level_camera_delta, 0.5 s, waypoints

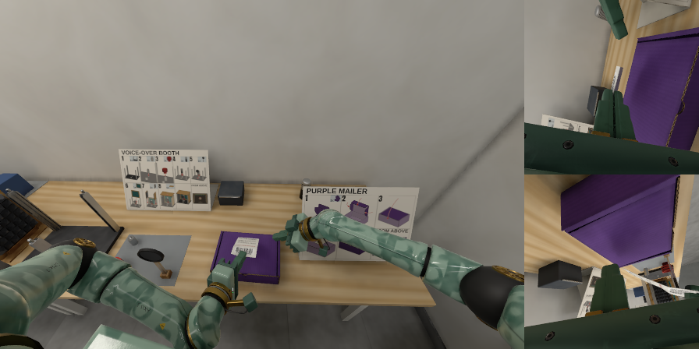R 51 577 334, -67 71 23, -32 -1 -95, 0. L -60 544 250, 32 36 88, -3 93 -37, 0. Base. Camera 732, 0 66 76, 100 0 0

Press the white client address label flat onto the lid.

R500500500500500500501 L501523510501499500499 B500500500
